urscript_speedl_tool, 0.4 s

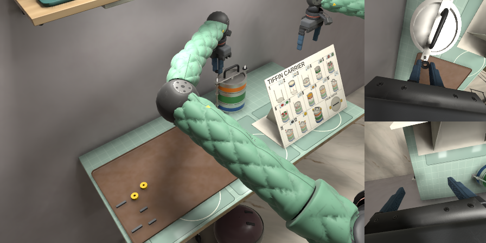R 528 706 1277, 0 100 0, -79 0 -62, 110. L 99 714 1111, 0 100 0, 65 0 -76, 21. Base. Camera 946, -5 67 74, 100 8 0

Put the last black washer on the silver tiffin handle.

speedl(in_tool([0.000, 0.000, 0.000, 0.00, 0.00, 0.00]), a=5) # right
rq_move(0) # right
speedl(in_tool([-0.004, 0.001, -0.001, 0.00, 0.00, 0.00]), a=5) # left
rq_move(255) # left
set_base([0.000, 0.000, 0.000])
